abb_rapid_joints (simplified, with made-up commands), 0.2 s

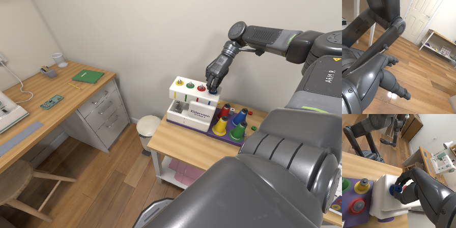R joints -31 102 19 74 139 -92 -109, 335 -520 1023, 0 -1 -100, -8 100 -1, 17, tips 15 32 124, 24 64 125, 5 65 125, -10 40 63, -21 39 57. L joints -2 18 -26 31 41 -94 -107, -82 334 539, -77 44 -47, 51 86 -3, 96, tips 15 12 123, 21 -106 124, 4 -106 125, -13 -107 122, -28 -104 102. Torso joints 331. Base. Head -37 49. Camera 60 -49 1419, 51 -40 -76, -61 -80 1
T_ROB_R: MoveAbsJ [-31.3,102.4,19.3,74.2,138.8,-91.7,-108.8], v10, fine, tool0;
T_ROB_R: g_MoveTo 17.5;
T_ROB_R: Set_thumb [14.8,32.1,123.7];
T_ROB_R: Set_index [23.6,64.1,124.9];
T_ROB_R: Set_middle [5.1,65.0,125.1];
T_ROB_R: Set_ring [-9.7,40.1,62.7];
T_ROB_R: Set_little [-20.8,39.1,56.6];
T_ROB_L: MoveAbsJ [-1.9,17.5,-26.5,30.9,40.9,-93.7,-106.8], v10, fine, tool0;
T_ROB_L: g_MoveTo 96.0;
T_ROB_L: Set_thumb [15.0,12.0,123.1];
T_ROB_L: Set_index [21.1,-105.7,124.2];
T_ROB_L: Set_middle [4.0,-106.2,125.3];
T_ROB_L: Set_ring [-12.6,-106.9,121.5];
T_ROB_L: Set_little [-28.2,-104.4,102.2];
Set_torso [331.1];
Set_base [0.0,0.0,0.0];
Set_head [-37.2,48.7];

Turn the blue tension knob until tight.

T_ROB_R: MoveAbsJ [-17.4,83.3,27.7,83.3,118.4,-90.5,-76.2], v400, fine, tool0;
T_ROB_R: g_MoveTo 2.7;
T_ROB_R: Set_thumb [20.2,66.2,106.6];
T_ROB_R: Set_index [20.7,45.2,117.9];
T_ROB_R: Set_middle [5.2,44.2,115.6];
T_ROB_R: Set_ring [-9.7,40.3,60.5];
T_ROB_R: Set_little [-20.3,39.1,54.6];
T_ROB_L: MoveAbsJ [-2.3,17.7,-26.4,31.7,41.0,-94.0,-106.5], v20, fine, tool0;
Set_torso [330.2];
Set_base [-0.1,-0.1,0.0];
